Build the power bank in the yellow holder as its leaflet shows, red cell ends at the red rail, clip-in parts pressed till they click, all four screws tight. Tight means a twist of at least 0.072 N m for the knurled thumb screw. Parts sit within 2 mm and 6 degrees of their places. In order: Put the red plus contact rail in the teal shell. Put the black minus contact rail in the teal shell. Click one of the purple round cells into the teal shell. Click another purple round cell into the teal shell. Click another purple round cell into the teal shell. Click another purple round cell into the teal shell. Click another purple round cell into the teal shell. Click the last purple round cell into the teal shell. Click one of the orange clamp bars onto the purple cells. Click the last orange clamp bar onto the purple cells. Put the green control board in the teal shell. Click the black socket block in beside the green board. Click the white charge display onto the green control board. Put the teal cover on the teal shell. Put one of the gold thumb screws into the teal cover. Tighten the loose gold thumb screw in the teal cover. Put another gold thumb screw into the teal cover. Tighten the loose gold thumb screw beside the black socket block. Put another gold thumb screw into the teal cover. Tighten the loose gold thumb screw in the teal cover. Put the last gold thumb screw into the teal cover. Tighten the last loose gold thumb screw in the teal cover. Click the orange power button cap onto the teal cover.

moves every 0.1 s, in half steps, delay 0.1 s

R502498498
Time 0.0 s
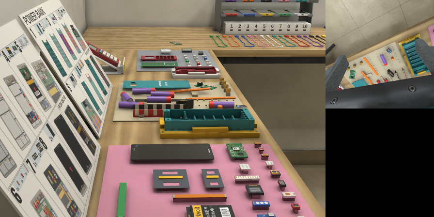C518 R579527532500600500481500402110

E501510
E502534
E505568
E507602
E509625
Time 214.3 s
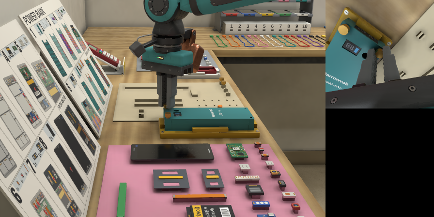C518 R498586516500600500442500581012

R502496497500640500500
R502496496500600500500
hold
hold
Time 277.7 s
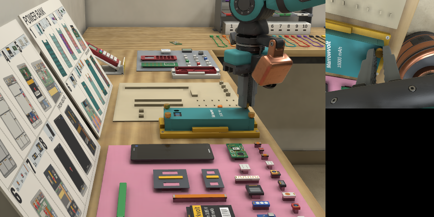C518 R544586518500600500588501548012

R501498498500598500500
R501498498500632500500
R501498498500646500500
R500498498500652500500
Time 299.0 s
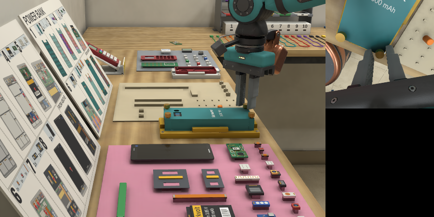C518 R544586518500600500419500559021

R503498498501346502500
R502496499500346500500
R502498498500346500500
R500498498500344500500
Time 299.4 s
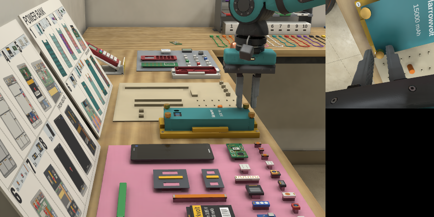C518 R544586518500600500402500482021

R501498498500344500500
R501498498502344501500
R501496498502346501500
R503496498501346502500
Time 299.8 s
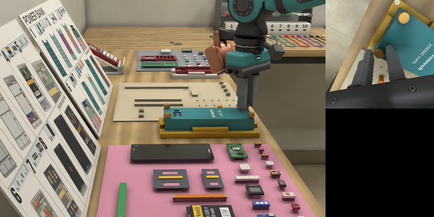C518 R544586518500600500446500416021

R502496499500346500500
R501498498500346500500
R502498498500346500500
R502498498500346500500
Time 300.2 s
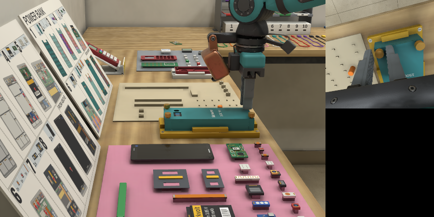C518 R544586518500600500534500406021

R503498499500346500500
R501498498500362500500
R501498499500404500500
R500498497500446500479
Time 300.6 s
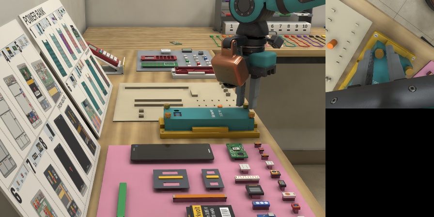C518 R544586518500600500585500448021

hold
hold
hold
R501498497500518500500
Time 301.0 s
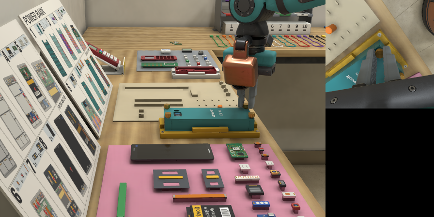C518 R544586518500600500592500462012

R501498497500560500500
R501498497500602500500
R501496497500634500500
R502496499500646500500
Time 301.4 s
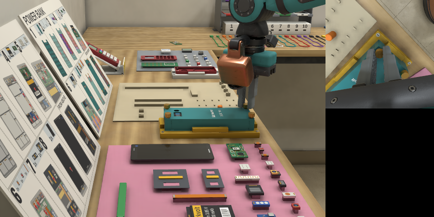C518 R544586518500600500576501435012

R501496499500652500500
R501496498500654500500
R501496496500654500500
R503496496498654500500
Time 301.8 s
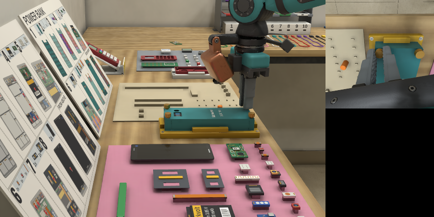C518 R544586518500600501507501400012

R502496496498654500500
R501496498498654500500
R501496497500654500500
R502496496500654500500
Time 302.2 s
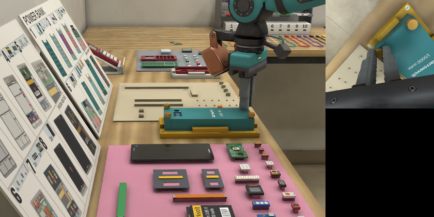C518 R544586518500600500432500426012

R501496496500654500500
R502496497500654500500
R501496496500654500500
R500496496500656500500
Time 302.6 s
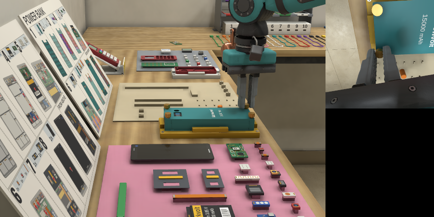C518 R544586518500600500400500509012

R502496496500656500500
R501496496500654500500
R501496497498654501500
R500496497498630501500
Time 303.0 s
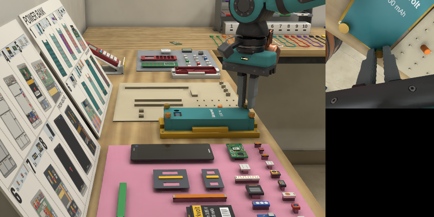C518 R544586518500600501431499572012

R500496497499588502500
hold
R501496496500518500500
hold
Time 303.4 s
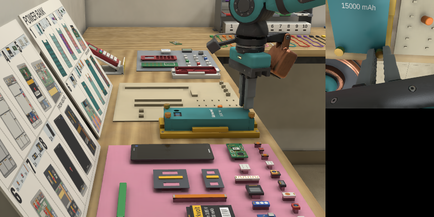C518 R544586518500600500471500596012

hold
hold
R501496498500500500512
hold
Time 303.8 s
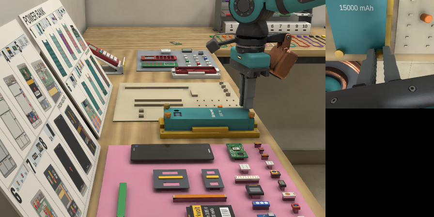C518 R544586518500600500472500596013

hold
hold
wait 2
R501484498
R501466498500496500500
